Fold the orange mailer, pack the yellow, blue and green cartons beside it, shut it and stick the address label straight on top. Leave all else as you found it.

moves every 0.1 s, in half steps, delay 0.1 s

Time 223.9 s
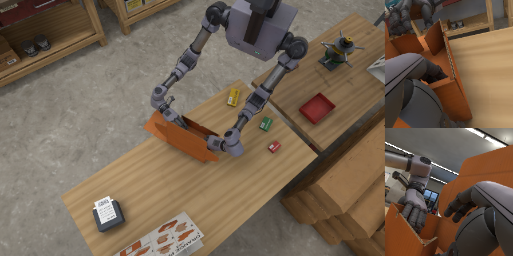C564 R500827408563560450525424440059t514510624i524584626m505585625r486585622l464585609e506811513 L542843392501596528592509463046t515484624i523423625m505423625r486422621l465422609e598803438

R522502510
Rt501500500
hold
R499502502
R481502499
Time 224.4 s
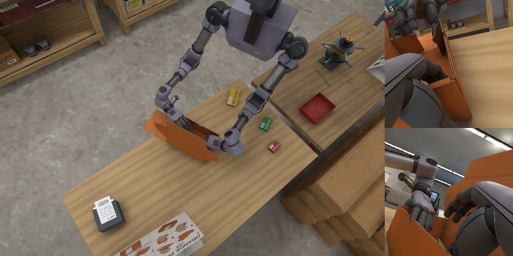C564 R503827409563559450524424440059t515510624i524584626m505585625r486585622l464585609e507812514 L542843392501596528592510463046t515484624i523423625m505423625r486422621l465422609e598803438

R461500495t501499500
R448500501
R445500510
R442500522
R436502532500502500500t500499500
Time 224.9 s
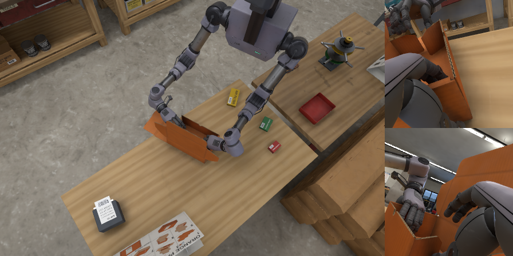C564 R491827409563559450524424440060t515510624i524584626m505585625r486585622l464585609e497806512 L542843392501596528592509463046t515484624i523423625m505423625r486422621l465422609e598803438

R438508550500508500500
R444514565498518501500
R450520578496524499500
R452522583494528500500
R451522588494530500500
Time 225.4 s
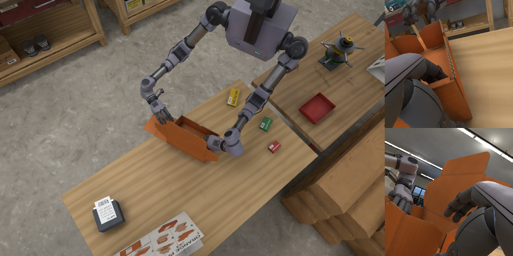C564 R474829425555558440516422439060t515509624i524584626m505585625r486585622l464585609e489803532 L542843392501596528592510463046t515484624i523423625m505423625r486422621l465422609e598803438

R453522587494530500500
R452524585492532500500
R451524588491532498500
R452524585493530498500
R455522578494528500500
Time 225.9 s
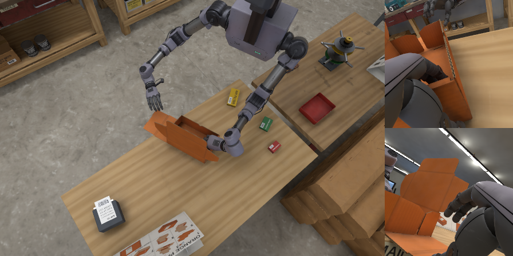C564 R461834445536554424500419442060t515509624i524584626m505585625r486585622l464585609e486797553 L542843392501596528592510463046t515484624i523423625m505423625r486422621l465422609e598803438

R475514547496516501500
R494506516500506500500
hold
hold
R500542506
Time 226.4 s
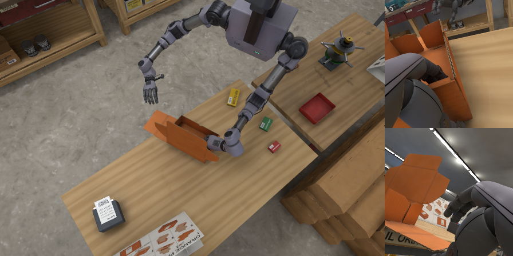C564 R454837455525552418492417445060t515509624i524584626m505585625r486585622l464585609e485792560 L542843392501596528592509463046t515484624i523423625m505423625r486422621l465422609e598803438

R498584509
R500602508
R499598504
R505572482
R515548458502498499500
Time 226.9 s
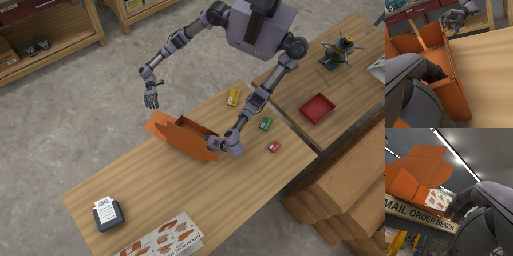C564 R453858456526551418492417445060t515509624i524584626m505585625r486585622l464585609e488802540 L542843392501596528592509463046t515484624i523423625m505423625r486422621l465422609e598803438

R519524444
R516506443
R511486455
R509468468
R506452486504494501500
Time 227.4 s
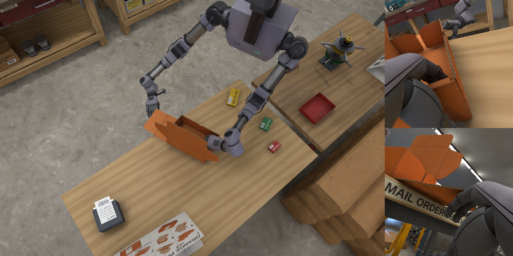C564 R456861442527552418492417445060t515509624i524584626m505585625r486585622l464585609e489804530 L542843392501596528592509463046t515484624i523423625m505423625r486422621l465422609e598803438

R499440496507486502500
R493436498509480503500
R494436495509476503500
R500438492509474503500
R506440486511474503500
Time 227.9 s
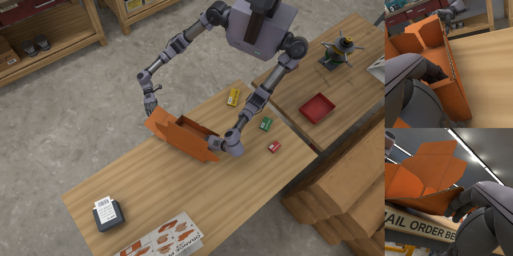C564 R457846439536558427503421439060t515509624i524584626m505584625r486585622l464585609e486801538 L542843392501596528593510463046t515484624i523423625m505423625r486422621l465422609e599803438

R510440484512474505500i500501499 Lr500500501
R513440481512474505500
R520448477510472505500
R529454470507472504500i500502500
R534456467506472505500i500503500
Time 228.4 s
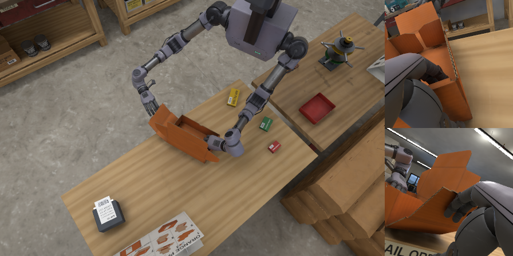C564 R461829434551567446524429434060t515509624i524583625m505585625r486585622l464585609e481797530 L542843392500596528593510464046t515484624i523423625m505423625r487423622l465422609e599803438

R536460466506474505500
R539468463507472504500
R542476460507472504500
R545486461506476505500
R549494462504480505500i500503500
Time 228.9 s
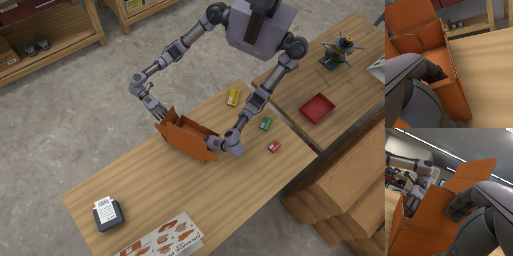C564 R471819423560572464544434439060t515509624i524584625m505585625r486585622l464585609e483797512 L542843392501596528593510463046t515484624i523423625m505423625r487423622l465422609e599803438

R553500461506482505500 Lr500499500
R552504464506484505500
R550514464504484505500 Lr500499500
R547524467504484507500
R536526475508484512500i500501500 Lr500499500
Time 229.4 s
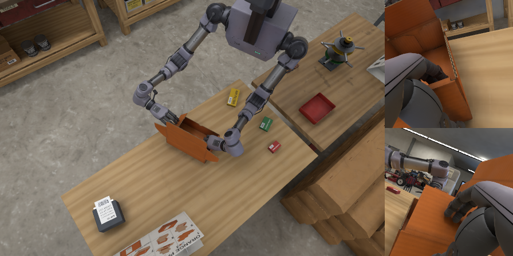C564 R484821413561576478557439445060t515509624i524586625m505581624r486585622l464585609e491797496 L541843392501596528593510463046t515484624i523423625m505423625r486422622l465422609e598803438

R526528482511486516500i500498500
R516530489512488519500m500503501
R509530495512488519500m500503501 Lr500501500
R506520498508492512500
Rm500501500
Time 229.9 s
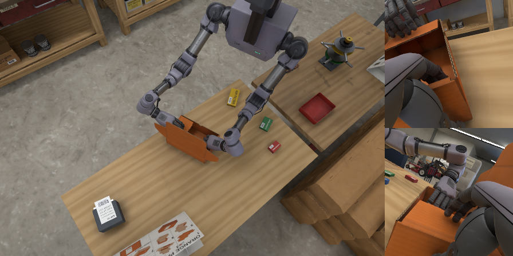C564 R489828409551586492571453448061t515509624i524584625m505585626r486585622l464585609e495793485 L542843392501596528592509463046t515484624i523423625m505423625r486422622l465422609e598803438

Rm500499500
hold
R504504505502500501500r500499500
R504512507511502509500
R505520509520502517500m500498499
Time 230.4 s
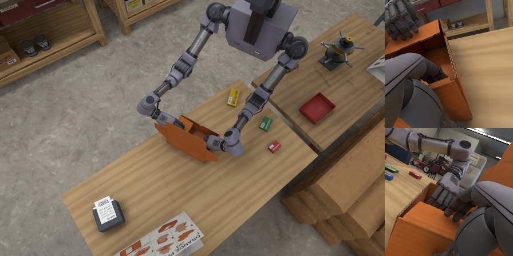C564 R489829410549587494572455447061t515509624i524584625m505586626r486586622l464585609e496794485 L542843392501596528592509463046t515484624i523423625m505423625r487423622l465422609e598803438

R505524511523502520500r500498500
R506524513523502520500m500499500
R506524513525502522500
R506526513525500520500r500497500
R505524511517500514500r500497500
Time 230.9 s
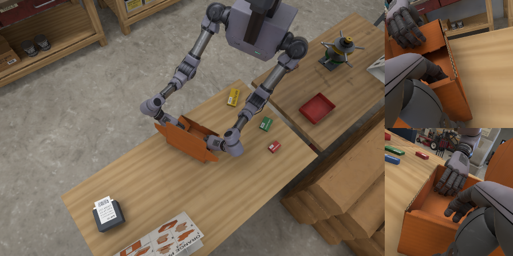C564 R489835412532594512577482439060t515509624i524584625m505584625r486586621l464585609e503795481 L542843392501596528592509463046t515484624i523423625m505423625r487423622l465422609e598803438

R507522508511500509500r500497500l500499501
R507520508
R506518507
R504514507l500498500
hold
